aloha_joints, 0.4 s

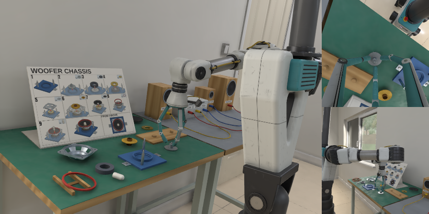R joints 105 54 -111 133 86 -77 -11, 460 -181 34, 0 0 -100, 0 100 0, 34, tips 0 -23 200, 21 12 199, -21 12 199. Torso joints 290. Base. Camera -217 720 435, 63 -74 -23, -74 -66 12
[1.829, 0.948, -1.929, 2.329, 1.493, -1.346, -0.197, 0.20, 0.000, -0.023, 0.200, 0.021, 0.012, 0.199, -0.021, 0.012, 0.199, 0.290, 0.000, 0.000, 0.000]

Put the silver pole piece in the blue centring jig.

[1.808, 0.944, -1.939, 2.324, 1.465, -1.334, -0.193, 0.20, 0.000, -0.023, 0.200, 0.021, 0.011, 0.200, -0.021, 0.011, 0.200, 0.290, 0.000, 0.000, 0.000]
